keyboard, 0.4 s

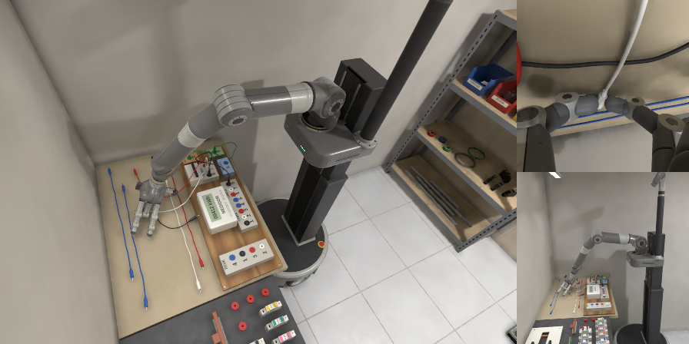R -378 1083 646, -42 87 -24, 24 -15 -96, 6, tips 0 -18 158, 30 125 157, 0 12 160, -30 121 160. Base. Camera 1952, 8 76 64, 99 -11 0

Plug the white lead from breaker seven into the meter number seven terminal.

> x6 index 0 -4 3 middle 0 -4 -3 ring 0 -4 4
